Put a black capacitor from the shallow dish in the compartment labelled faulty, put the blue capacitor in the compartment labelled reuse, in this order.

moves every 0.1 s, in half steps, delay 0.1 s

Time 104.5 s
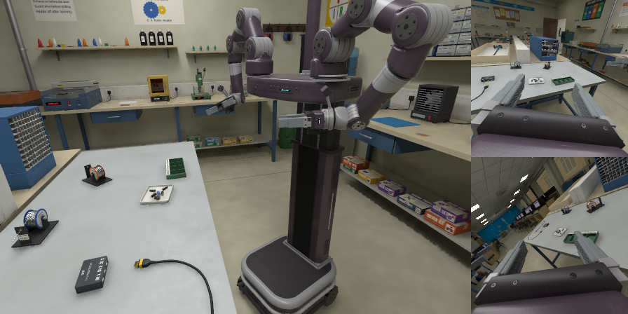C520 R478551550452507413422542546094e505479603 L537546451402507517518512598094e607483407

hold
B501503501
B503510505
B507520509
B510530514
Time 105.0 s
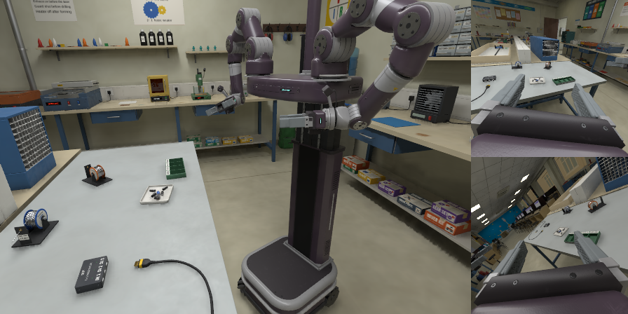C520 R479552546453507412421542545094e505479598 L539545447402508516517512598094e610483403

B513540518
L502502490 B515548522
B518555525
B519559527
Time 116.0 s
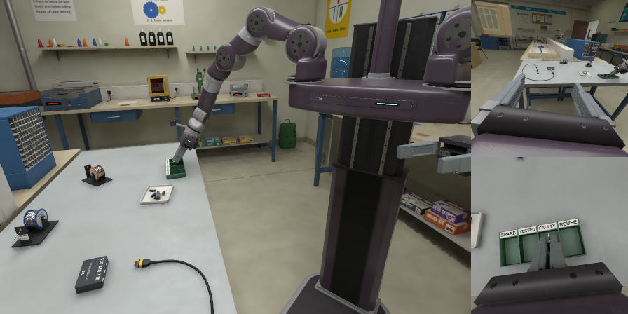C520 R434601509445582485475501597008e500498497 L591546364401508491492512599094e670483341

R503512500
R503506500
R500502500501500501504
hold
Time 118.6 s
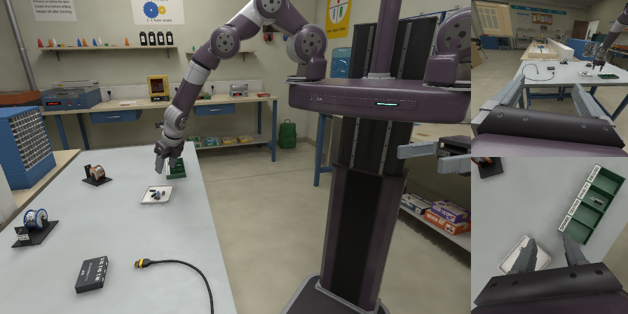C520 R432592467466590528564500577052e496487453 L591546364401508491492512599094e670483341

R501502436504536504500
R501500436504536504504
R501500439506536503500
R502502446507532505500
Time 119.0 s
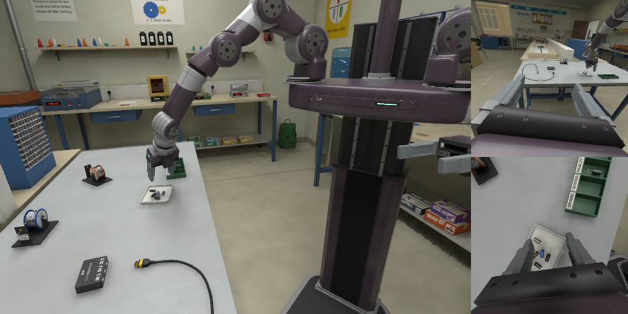C520 R433593453473588539582500557064e495493442 L591546364401508491492512599094e670483341

R503502459506524503500
R501500475504516502500
R499498487
hold
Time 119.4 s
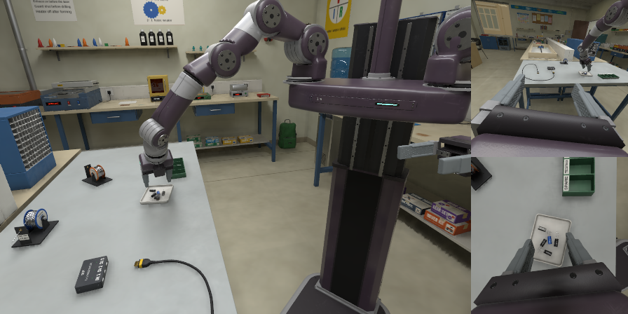C520 R433593445479586547591499542064e494498436 L591546364401508491492512599094e670483341

R501498501499500501500
hold
hold
hold
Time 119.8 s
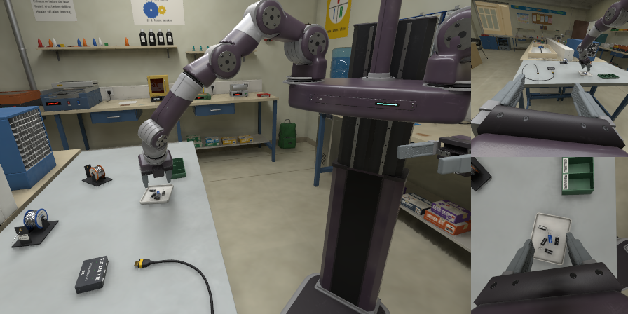C520 R433593445478586546591500542064e494498436 L591546364401508491492512599094e670483341

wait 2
R501498504
hold
R503498503
hold
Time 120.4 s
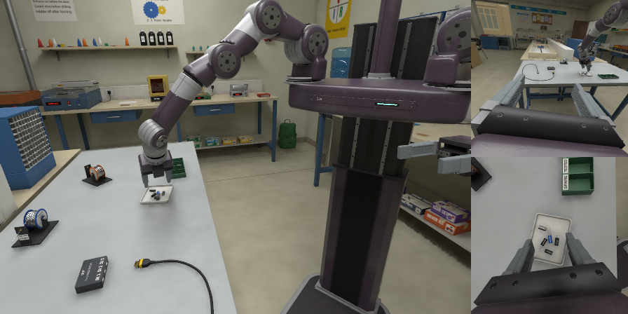C520 R433593445478586546591500542064e494498436 L591546364401508491492512599094e670483341

hold
R491512519500502500460
R483526537500502500460
R484536536500502500460
R491538522500502500500
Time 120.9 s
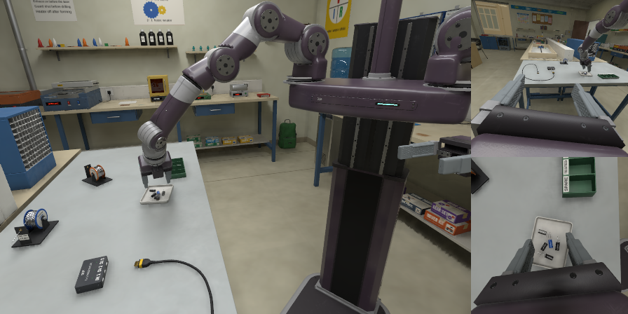C520 R430598451480586547591500541062e492504439 L591546364401508491492512599094e670483341

R495532510501502501460
R500522503501500501484e494514500
R501510501
R501504501
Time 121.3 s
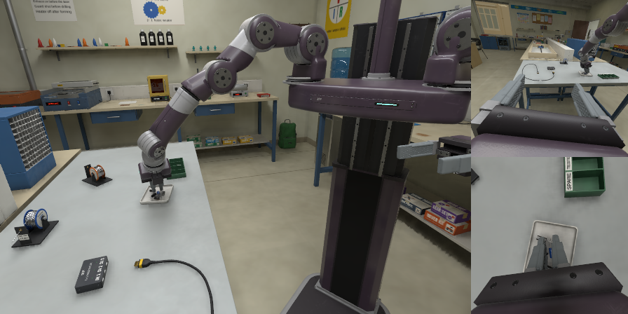C520 R429603452480586548592499540015e491508439 L591546364401508491492512599094e670483341

hold
hold
R501498501499500501493
hold
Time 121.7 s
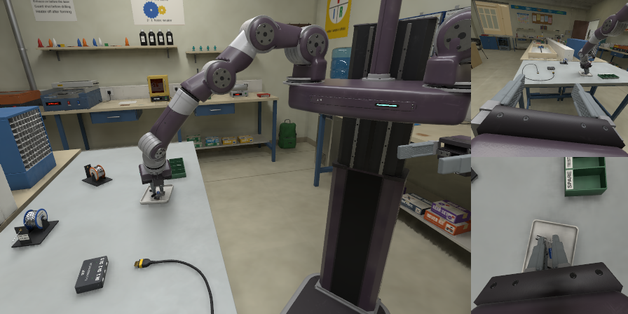C520 R429604452479586547592500540009e491508439 L591546364401508491492512599094e670483341

R501498501500500500500
hold
R501498501500500500497
R501498501500500500506
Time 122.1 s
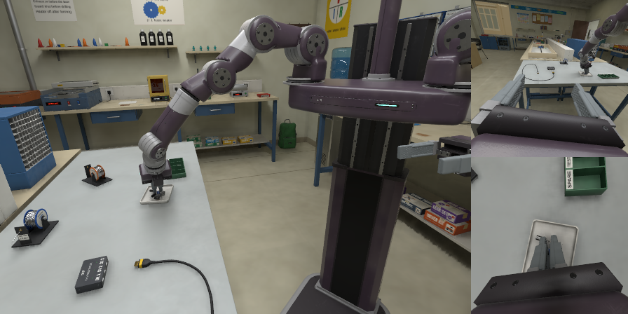C520 R429604452479586547592500540009e491508439 L591546364401508491492512599094e670483341

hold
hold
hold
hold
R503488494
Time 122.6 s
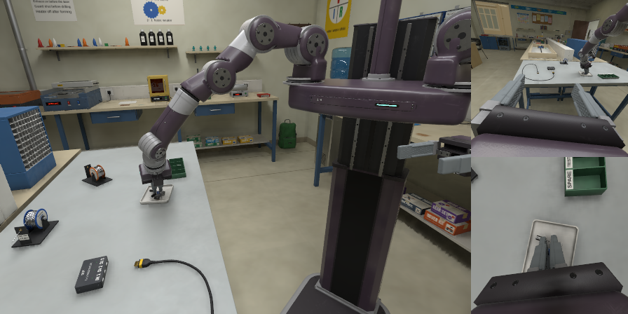C520 R429604452479586547592500540009e491508439 L591546364401508491492512599094e670483341

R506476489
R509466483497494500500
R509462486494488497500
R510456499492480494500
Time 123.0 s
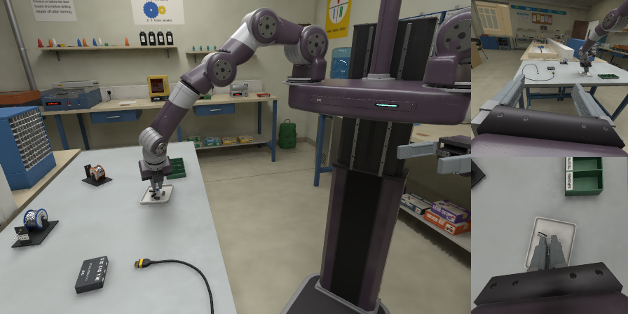C520 R430598449477587545589500545010e492500438 L591546364401507491492512599094e670483341

R509456519490472493500
R504470543490466493500
R500490562490464493500
R498502572492464494500
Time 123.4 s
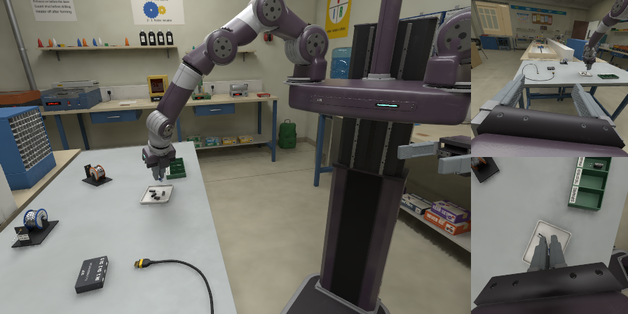C520 R431592456473590533576500564009e492488446 L592546364401507491492512599094e670483341

R497504573495464494500
R497504573496464496500
R496504572497464497500
R497502573497464500500
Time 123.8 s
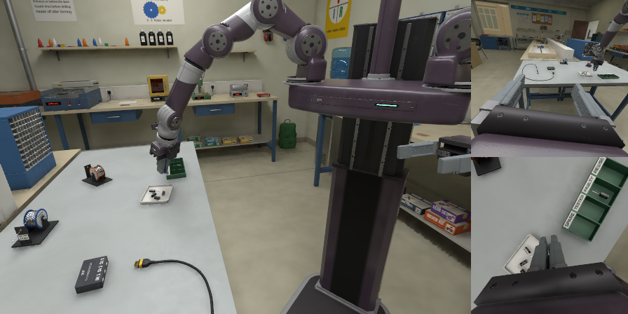C520 R430593472468592522556500583009e490484459 L591546364401507491492512599094e670483341

R498502572499464501500
R498502572501464501500
R498504572501464501500
R497502571501464504500
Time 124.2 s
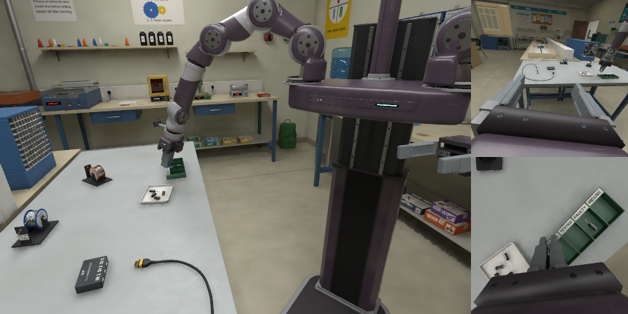C520 R430594488463592513532500595009e487482473 L591546364401507491492512599094e670483341

R497502571501464507500
R499502569501464510500
R499502569500464511500
R500500568500464511500
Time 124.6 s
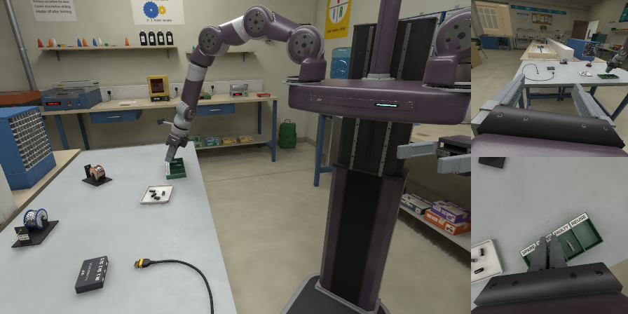C520 R429595503455589502505500600009e487483489 L591546364401508491492512599094e670483341

R500500565498466513500
R500500562498470515500
R499500555498474515500
R500500541498480510500
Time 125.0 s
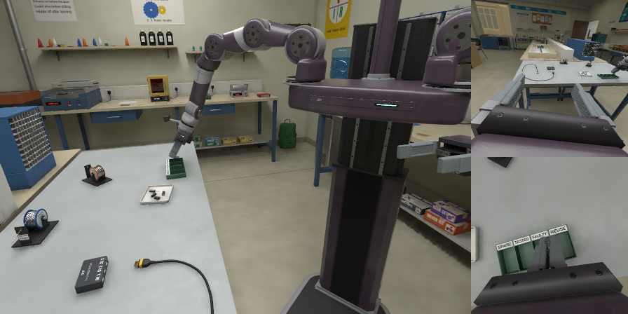C520 R429595516448585490481500598009e491488502 L591546365401508491492512599094e670483341

R502500528498486507500
hold
R500498503501498501500
hold
